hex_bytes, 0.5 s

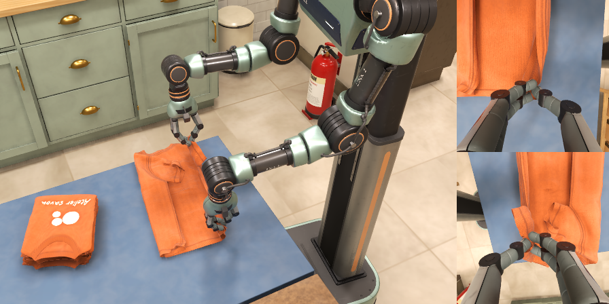R -116 1057 1182, 12 98 -16, -95 6 -32, 0, tips 0 -11 145, 12 1 146, -12 2 146. L -11 1108 900, 2 98 19, 94 -9 32, 0, tips 0 6 146, 12 -1 147, -12 -5 146. Base. Camera 1162, 0 68 73, 100 -1 0

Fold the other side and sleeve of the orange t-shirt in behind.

7D29F38E58417E280CFFF8008008008008008008008008007FA76283C7BC80D7F7FFE800800800800800800800800800800800800
